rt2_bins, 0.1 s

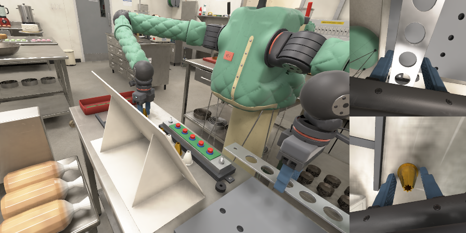R 571 -121 857, 0 0 -100, -87 -50 0, 44. L 489 497 964, 0 0 -100, 100 5 0, 52. Camera 888 602 1273, -50 -73 -47, -84 53 7

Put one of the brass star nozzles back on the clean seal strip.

0 128 128 128 128 128 128 201 128 128 128 128 128 128 159
